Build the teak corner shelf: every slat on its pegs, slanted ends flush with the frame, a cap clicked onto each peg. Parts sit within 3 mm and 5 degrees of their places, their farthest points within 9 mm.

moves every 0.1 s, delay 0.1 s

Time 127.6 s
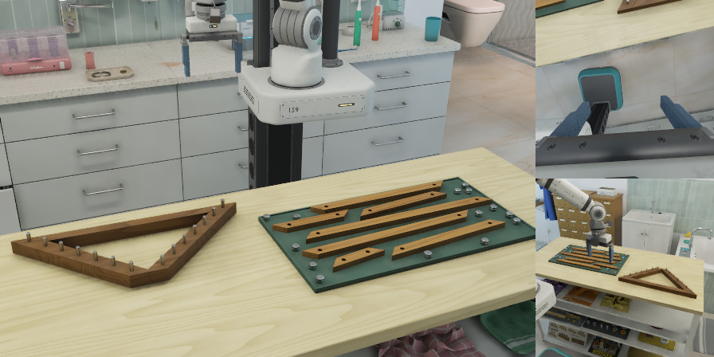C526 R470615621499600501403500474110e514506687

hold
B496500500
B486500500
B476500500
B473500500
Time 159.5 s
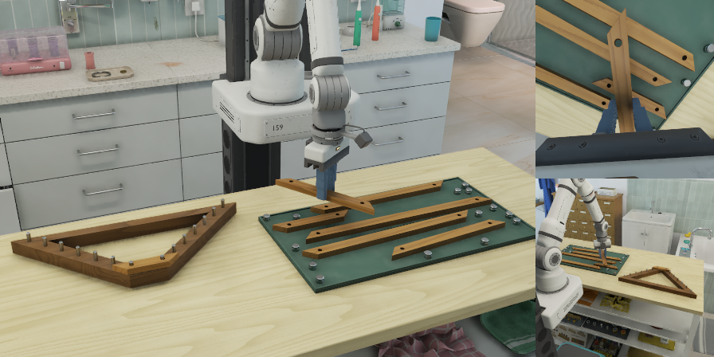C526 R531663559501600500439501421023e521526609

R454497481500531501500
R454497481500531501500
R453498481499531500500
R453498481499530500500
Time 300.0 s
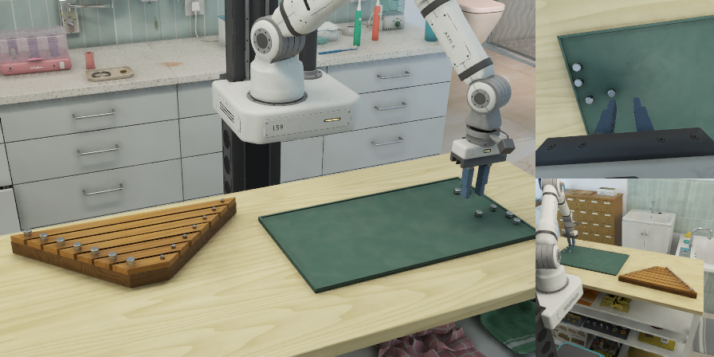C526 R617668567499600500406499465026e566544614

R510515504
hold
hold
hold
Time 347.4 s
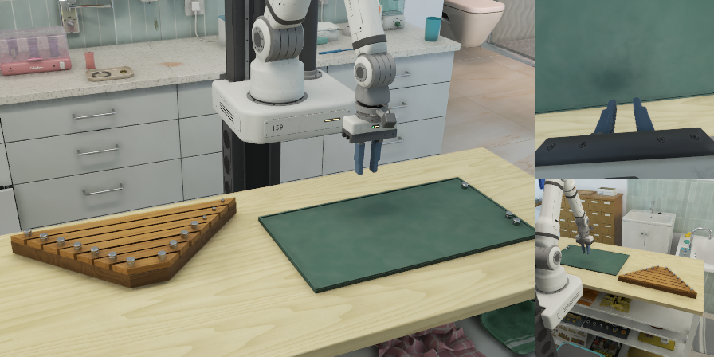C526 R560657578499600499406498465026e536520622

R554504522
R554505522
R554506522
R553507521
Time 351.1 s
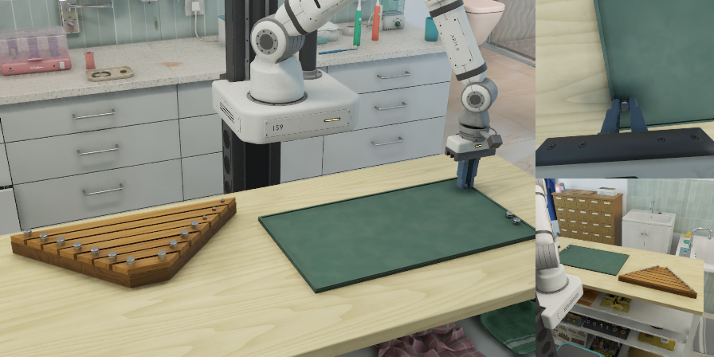C526 R623679603499600499406499465014e578543630

R467477488
R455480483
R448484482
R445488481
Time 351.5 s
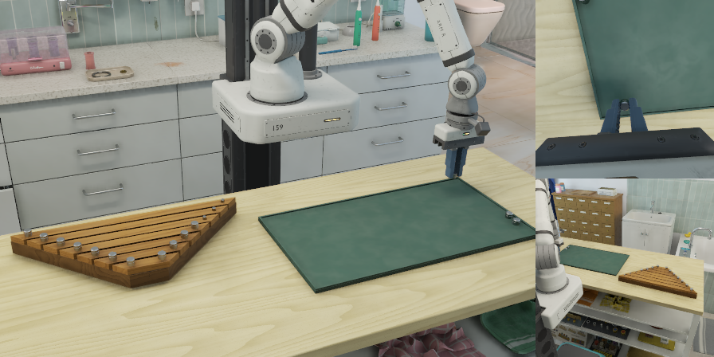C526 R611670599500600499406499465014e568534629

R445490481500500500500
R445492480
R445492480
R445494480
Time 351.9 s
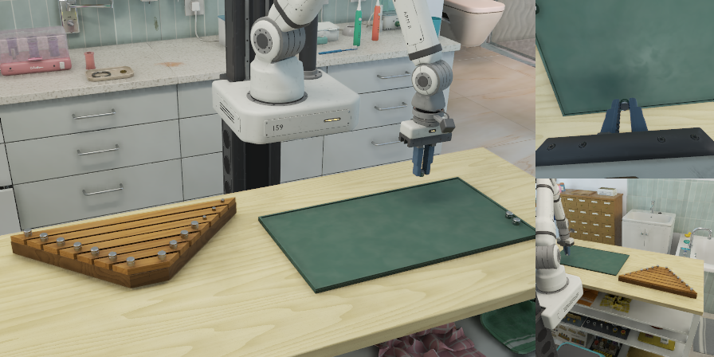C526 R590666591500600500406500465014e555527625

R445494480
R445495480
R445496480
R445496480
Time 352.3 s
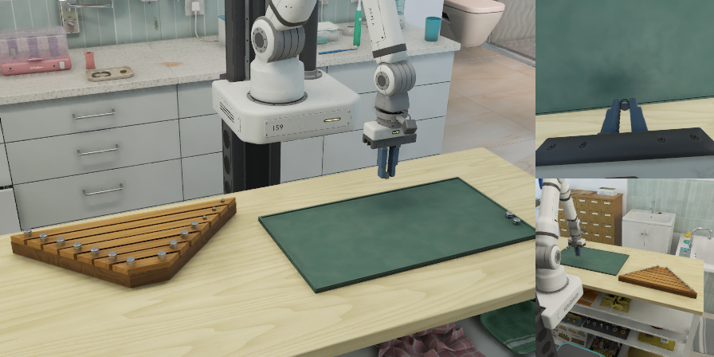C526 R568663583500600500406500465014e542523621

R445497480
R444497480
R444497480
R444497480
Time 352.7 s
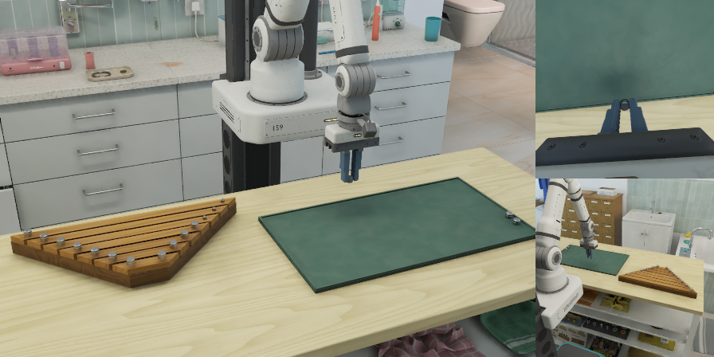C526 R545662576500600500406500465014e529521618

R445498480
R445498480
R445499479
R444499479
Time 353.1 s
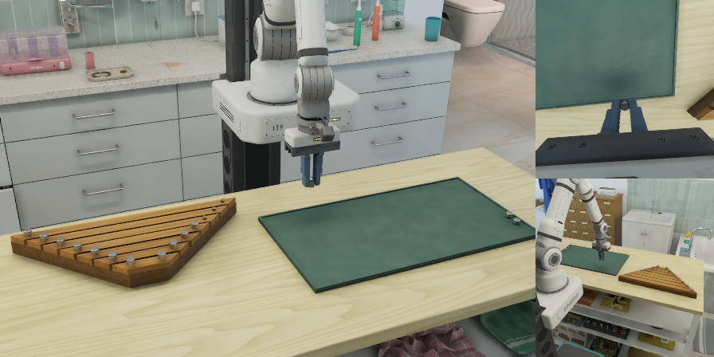C526 R523661568500600500406500465014e517521614

R444499480
R444499480
R445500479
R445500479
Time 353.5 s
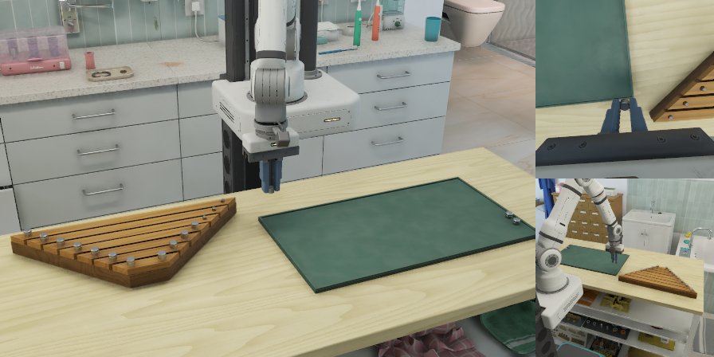C526 R501661560500600500406500465014e505523611

R446501480
R449501482
R454502484
R465502487
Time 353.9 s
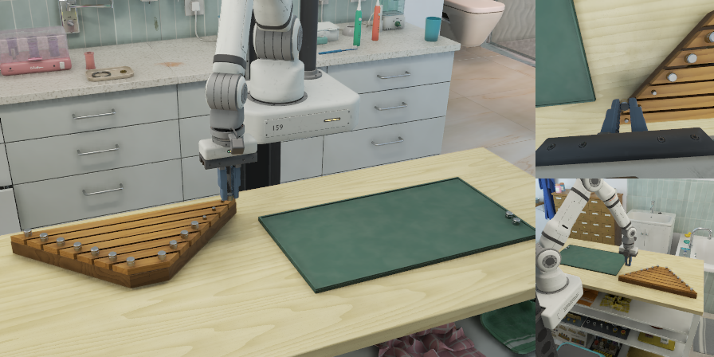C526 R479661552500600500406500465014e493528607

R476503491
R489502495
R496501498
hold
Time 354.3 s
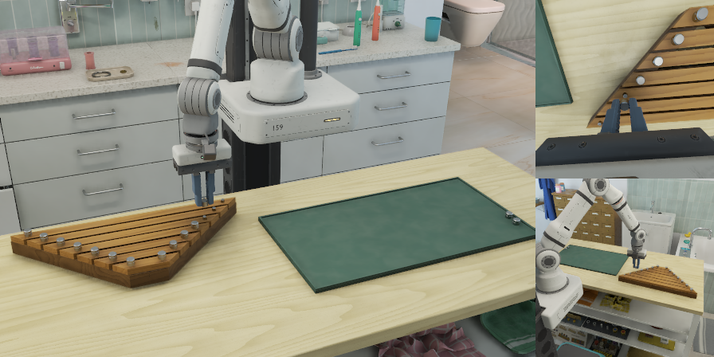C526 R469662548500600500406500465014e487531605

hold
R501507501
R501513501
R500516501
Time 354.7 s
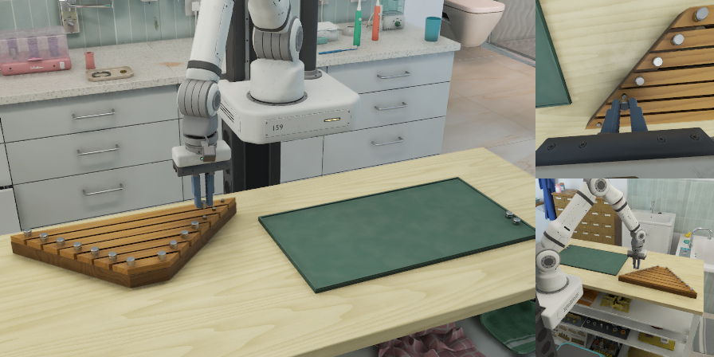C526 R469664549500600500406500465014e487532604

R500512500
R500508500
R500505500
R500503500
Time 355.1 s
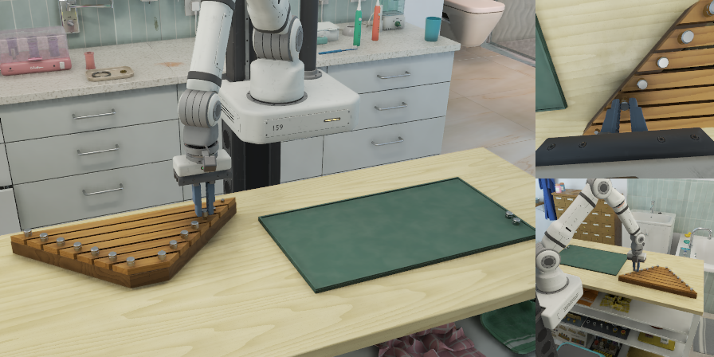C526 R469668549500600500406500465014e486534602

R500501500
hold
R500500501
R500501501
R499501501
R499502500
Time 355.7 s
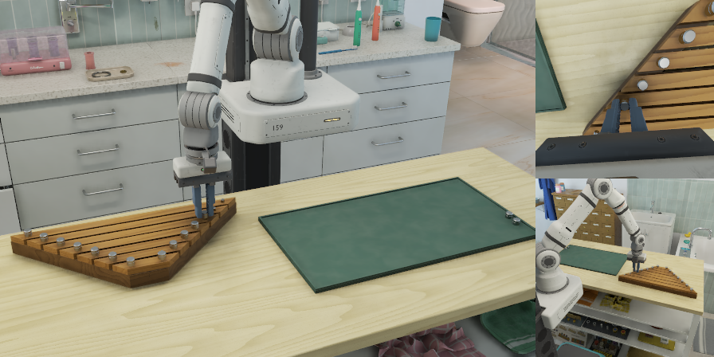C526 R469669549500600500406500465014e486535601

R500503500
hold
hold
hold
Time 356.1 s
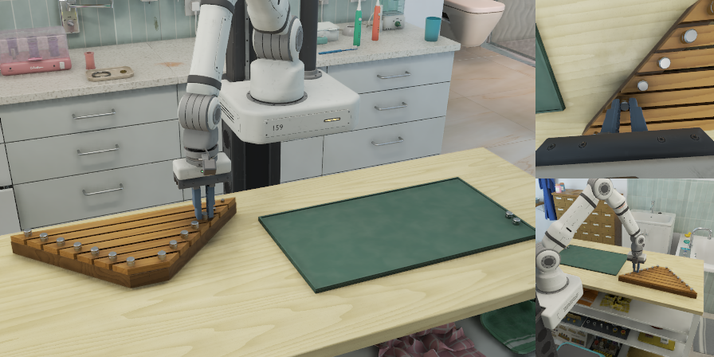C526 R469670549500600500406500465014e486535601

R500500500500500500512
hold
hold
hold
R501499500
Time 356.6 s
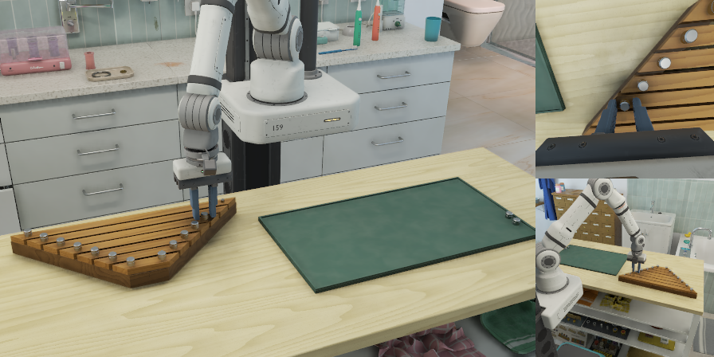C526 R469670549500600500406500465026e486535601

R504492501
R511484502
R526479503
R541481505
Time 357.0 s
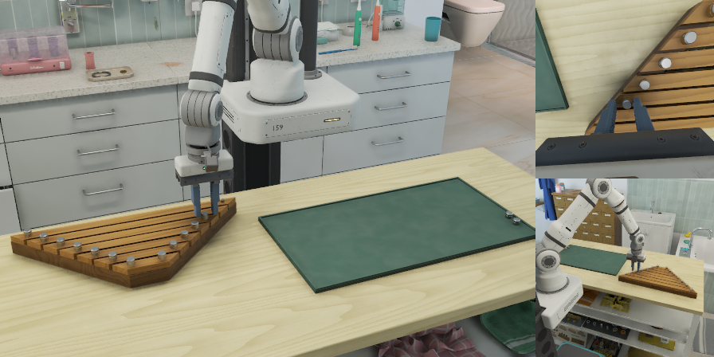C526 R470667549500600500406500465026e488533602

R553485506
R558487507
R560490507
R561492507
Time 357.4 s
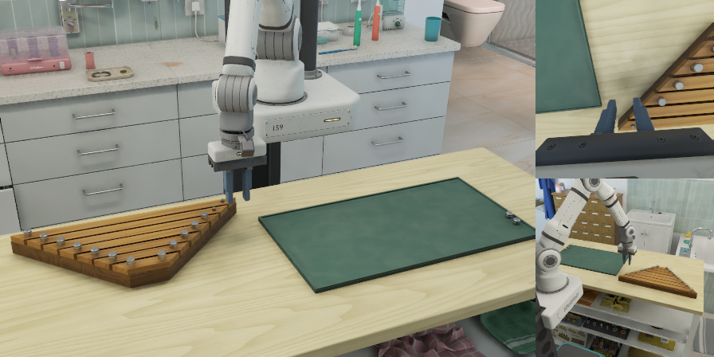C526 R489661551499600500406499465026e499527607

R561494507
R561495507
R561496507
R562497507
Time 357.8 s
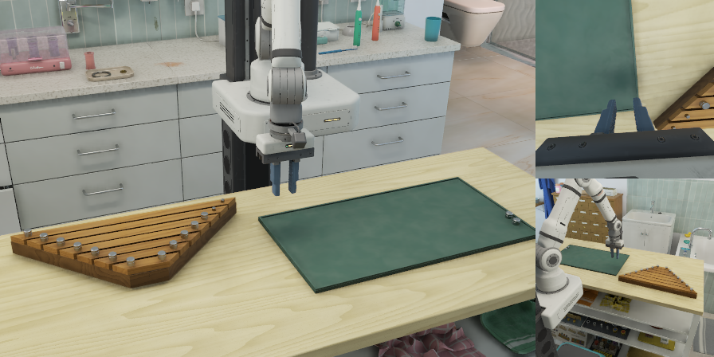C526 R514658554499600500406499465026e512524610

R562498507
R562498507
R561499507
R561500507
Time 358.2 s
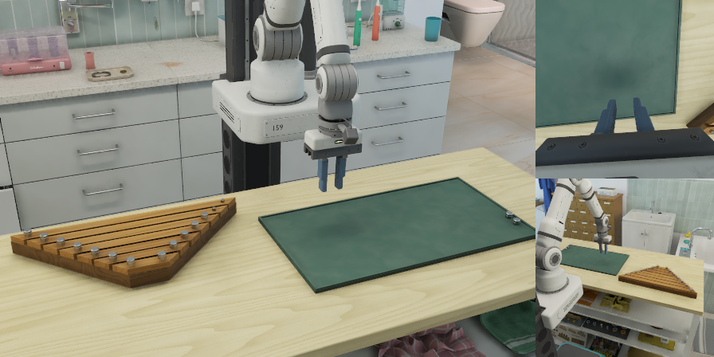C526 R538657556499600500406499465026e524524612

R561501507
R561501507
R561501507
R561502507
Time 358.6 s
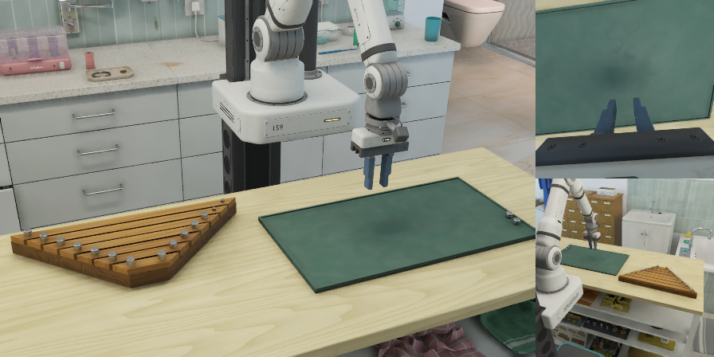C526 R563657559499600500406499465026e537527613

R562503507
R561504507
R561505507
R561506507
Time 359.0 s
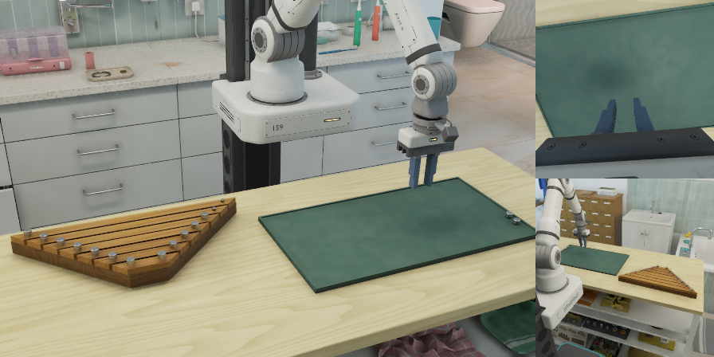C526 R587658562499600499406499465026e550532614

R561507507
R561509507
R560511507
R558514507
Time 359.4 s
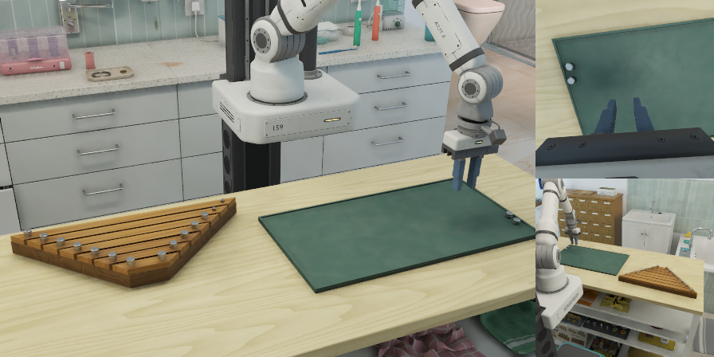C526 R612661564499600499406499465026e563540615

R553517506
R546520505
R531520503
R517518502
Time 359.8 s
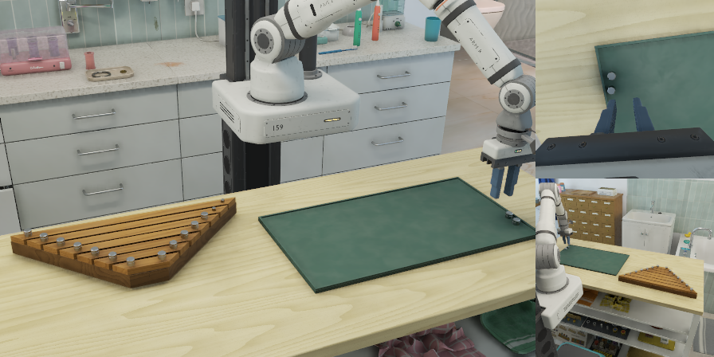C526 R633668567499600499406499465026e576553615

R506510501
hold
R500500500500500500500
hold
